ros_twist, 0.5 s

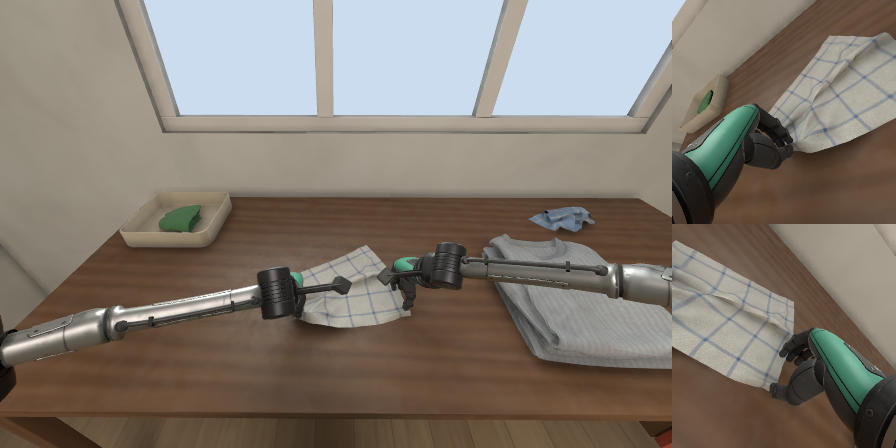R 551 -154 844, -1 0 -100, 98 18 0, 45, tips 15 17 124, 21 76 125, 4 77 126, -13 77 122, -27 79 109. L 501 84 853, 2 -2 -100, -99 -15 -2, 0, tips 16 -40 123, 21 -54 125, 4 -54 125, -13 -49 122, -28 -52 109. Base. Head 0 32. Camera 122 0 1368, 81 0 -59, 0 -100 0

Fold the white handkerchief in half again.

right_twist: {linear: {x: 0.001, y: 0.002, z: -0.005}, angular: {x: -0.02, y: 0.02, z: -0.02}}
right_gripper: {position: 0.045}
right_thumb: {thumb_x: 0.000, thumb_y: 0.000, thumb_z: 0.000}
right_index: {index_x: 0.000, index_y: 0.000, index_z: 0.000}
right_middle: {middle_x: 0.000, middle_y: 0.000, middle_z: 0.000}
right_ring: {ring_x: 0.000, ring_y: 0.000, ring_z: 0.000}
right_little: {little_x: 0.000, little_y: 0.000, little_z: 0.000}
left_twist: {linear: {x: 0.000, y: 0.000, z: 0.000}, angular: {x: 0.00, y: 0.00, z: 0.00}}
left_gripper: {position: 0.000}
left_thumb: {thumb_x: 0.000, thumb_y: 0.000, thumb_z: 0.000}
left_index: {index_x: 0.000, index_y: 0.000, index_z: 0.000}
left_middle: {middle_x: 0.000, middle_y: 0.000, middle_z: 0.000}
left_ring: {ring_x: 0.000, ring_y: 0.000, ring_z: 0.000}
left_little: {little_x: 0.000, little_y: 0.000, little_z: 0.000}
cmd_vel: {linear: {x: 0.000, y: 0.000}, angular: {z: 0.000}}
head: {pan: 0.00, tilt: 0.00}
